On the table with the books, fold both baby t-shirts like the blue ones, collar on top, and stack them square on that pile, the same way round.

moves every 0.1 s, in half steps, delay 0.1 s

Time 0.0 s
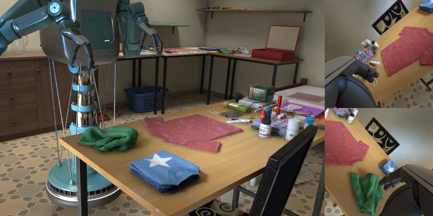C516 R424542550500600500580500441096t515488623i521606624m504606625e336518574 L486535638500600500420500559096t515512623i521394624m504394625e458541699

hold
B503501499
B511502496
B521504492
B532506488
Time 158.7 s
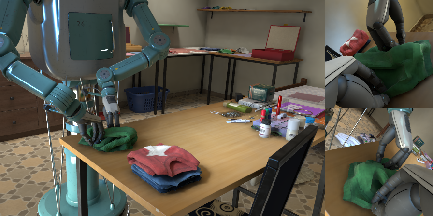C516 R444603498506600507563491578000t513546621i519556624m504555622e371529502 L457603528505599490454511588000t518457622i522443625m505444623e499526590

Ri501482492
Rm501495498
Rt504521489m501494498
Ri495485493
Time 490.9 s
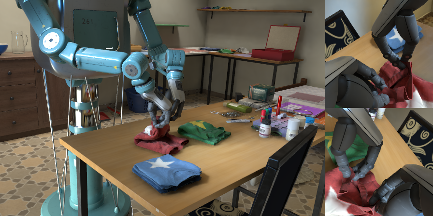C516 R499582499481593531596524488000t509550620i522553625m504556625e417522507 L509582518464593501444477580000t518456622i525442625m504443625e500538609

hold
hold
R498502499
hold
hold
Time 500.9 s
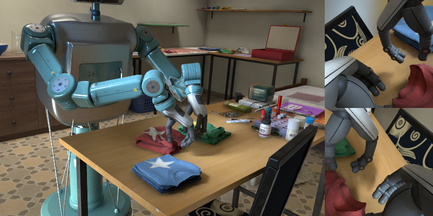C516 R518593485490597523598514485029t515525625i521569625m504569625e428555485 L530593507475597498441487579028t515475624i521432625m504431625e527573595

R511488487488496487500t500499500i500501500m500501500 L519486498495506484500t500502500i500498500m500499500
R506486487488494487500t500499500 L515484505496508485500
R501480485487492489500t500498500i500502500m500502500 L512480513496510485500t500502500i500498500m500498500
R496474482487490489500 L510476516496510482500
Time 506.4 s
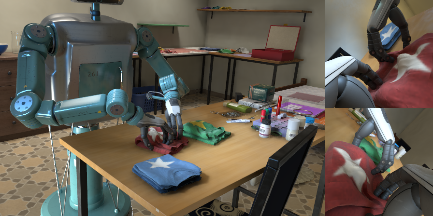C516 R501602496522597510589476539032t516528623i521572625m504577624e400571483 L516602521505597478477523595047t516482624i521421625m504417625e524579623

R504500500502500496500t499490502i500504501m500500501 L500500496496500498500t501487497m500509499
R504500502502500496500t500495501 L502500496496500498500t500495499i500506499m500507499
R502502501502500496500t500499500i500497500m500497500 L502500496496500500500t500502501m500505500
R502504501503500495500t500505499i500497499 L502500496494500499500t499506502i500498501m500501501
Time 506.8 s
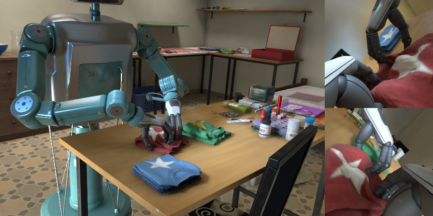C516 R502601496525596511588473539044t515518625i521577626m504577626e400571483 L516602520506597475477525594022t516467621i521433624m504427624e523580623

R504504502503500495500t500509499i500495499m500498499 L500502496t499510502i500495501m500499501
R504504502503500495500t501513498i500493499m500497499 L500502496495500497500t499512502i500493501m500498501
R504502502503500495500t501514497i500491498m500495498 L502500496495500497500t500507501i500496501m500500501
R504500502503500495500t501514497i499490498m500494499 L502500496494500499500t500504501m500501500
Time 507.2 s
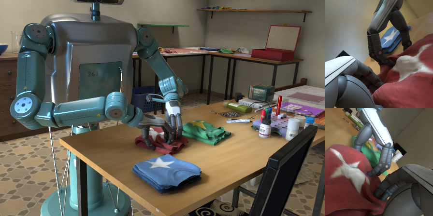C516 R503602496528595513587469538029t516528623i521570625m504574625e399573484 L516602519507596471477529593034t515476624i521428625m504426625e522580624

R504500502503500495500m500495500 L502502496494500499500t500501501i500502501m500503500
R504500502504500493500t500505499i500496500m500496500 L502504496494500499500t500497500i500502500m500501499
R503502499504500493500t500500501i500499501 L500506496494500499500t500491499i500505499m500503499
Rt499497502i500500501 Lt501489498i500506498m500504499
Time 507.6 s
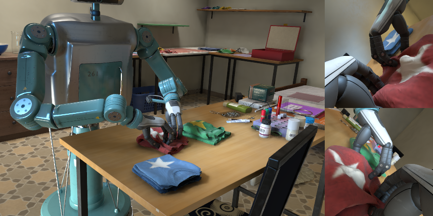C516 R504601497532593515586464538013t516538621i521563624m504568624e398574485 L516601518508594467477534591033t515476624i521429626m504428625e521581626

Rt499496502i500501501m500499501 L501502498496500498500t500493499i500504499m500503500
Rt499497501 Lt500498500i500501500
Rt500497501 Lt500501501
Rm500499500 L500500500t500502500
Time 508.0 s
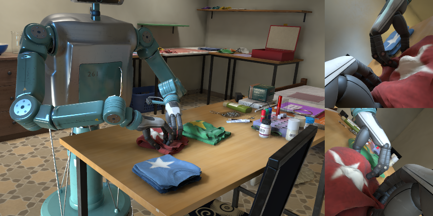C516 R504602496533593515585463537018t515533623i521564625m504567625e398574485 L516602518509593465478536591022t516470624i521433625m504431625e521581626

Rt500498501i500501500 Lt500502500
Lm500501500
Rt500498500 Lt500501501i500499501
Lt500501501
Rt500498500
R500502500501500498500t500496500i500502500m500501500 L500502500498500499500t500503500i500499500m500499500
R500502500502500496500t500496501m500500501 L500504500494500499500i500501499m500500501
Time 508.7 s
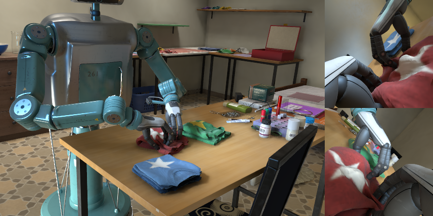C516 R504602496533593515585463537020t515531624i521565625m504566625e398574485 L516601518509593465478536591024t515471624i521432626m504432625e521581626

R498504499504500493500i500501501 L500504500492500498500i500501500
R498506499502500492500t500498501i500501501 L500506500492500498500t500501500
R498506499502500492500t501505499i500496499m500497499 L500508500490500497500t501494499i500505499m500502499
R500508500504500493500t501514496i500490497m500494498 L501508498490500497500t502484496i500511497m500505498
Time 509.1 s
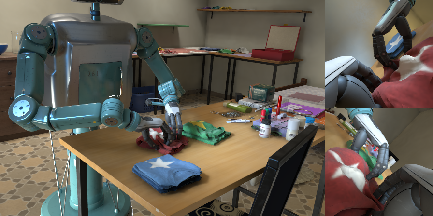C516 R504602496538591517583458537020t515531624i521566625m504566626e396575486 L516602518510591459478542588023t515471623i521433625m504432626e519582629

R500508500504500491500t502520493i500486495m500492497 L501508498490500497500t503475491i500517494m500509496
R500502500504500491500t502522491i500485495m501491497 L499504497490500497500t502476490i500516494m501509496
R498500499504500491500t502520492i499486495m501492497 L500502500490500497500t502482493m501507498
R499502497504500491500t502519492i499485495 L501502498490498497500i499513495
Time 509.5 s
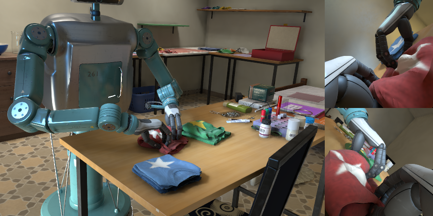C516 R504602497544588520580452535005t516541621i521560624m505562624e395577488 L516602517511587453479549585003t517458620i522440623m505440623e516583632

R501502498504500491500t502520491i499484494m500492497 L503502499490498497500t502483493i499514495m500505499
R500500500504500491500t503521491i499483494m500491497 L500502500490500497500t502482492i499516495m500507498
R500500500504500491500t503521490 L501502498490500497500i499517494
R500502500503500490500i499482493m500490496 L501502498492500498500t502481491i498518493m500507497
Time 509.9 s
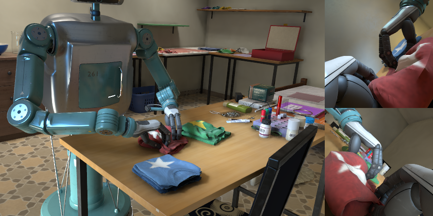C516 R504602497549584523577445534004t516542622i520561625m504561625e394579490 L517602517514584447480555581001t517457621i522440624m505441624e513585634

R500502500502500492500t503522490i500481493 L501502498494500499500i498518493m500507497
R500502500503500495500m500490496 L501502498494500499500
Lt502480491
R502500501501500498500t503523489i499481492m501489496 L501502498498500499500i500519493m500507498
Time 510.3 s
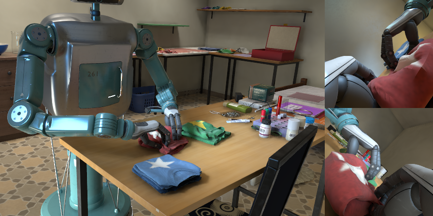C516 R504602497553581524574442533004t516541622i521560625m504560625e393580491 L517602516514581443480559579001t516457621i520440625m504441623e511585635

hold
Rt502524489 Lt502479490m500508497
Ri498481492 Li498520492m500509497
R500500500m500489495 L500500500
R500496500 L500496500t502477489
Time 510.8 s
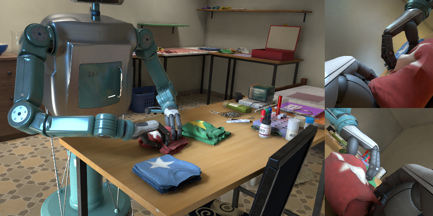C516 R504602497553581524574441533004t517541622i522560625m505560626e393580492 L517602516514581443480559578001t517458622i522441625m504442624e511585635

R500492500501500498500i498480492 L500492500498500499500m501508496
R500488500 L500488500i497520491
R498484499501500498500t502525488 L500484500498500499500m501508496
R498480499501500498500m500488495 L500480500498500499500i499521491
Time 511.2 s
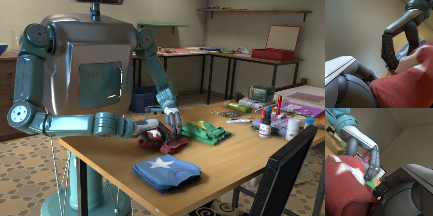C516 R504600497554580525573441533004t517541623i524559625m504560626e393580491 L517600516514580442481560578000t515457622i517441625m504443624e511585635

R500480500502500496500 L500480500496500500500
R500480500 L500480500
R500484500501500498500 L500484500498500499500
R501488498501500498500 L500488500498500499500
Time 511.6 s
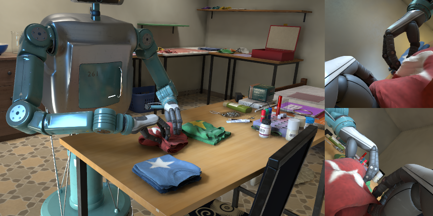C516 R504596497555579525572439532004t517540623i524559625m503560626e392580490 L517596516515579441481561577000t516457622i518441625m504443624e512585635

L500494500
hold
hold
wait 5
R499494497 L501496498
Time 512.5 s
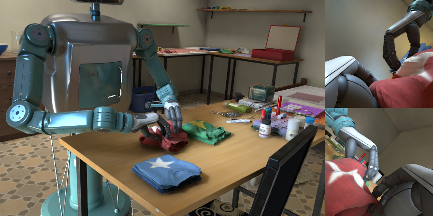C516 R504595497556579526572439532004t517540623i524559625m503560626e393580490 L517595516515579440481562576000t516457622i518441625m504443624e512585635

R500488496 L500490496
R500480491500502500500 L501480489500502500500
R500474487 L503474486
R498470481500504500500 L504468482500502500500
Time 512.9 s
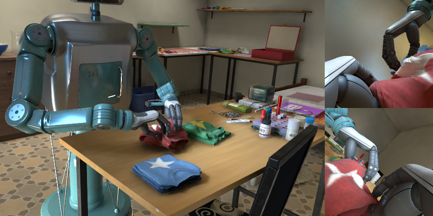C516 R504591495556579525572439531004t517540623i524559625m503560626e393578489 L517592514514579440482562577000t516457622i518441625m504443624e514584632

R499468479 L503466481500504500500
R498466477500504500500t502526488 L503466477500504500500
R499468475 L504468475500504500500
R500472473500504500500 L503474472500504500500
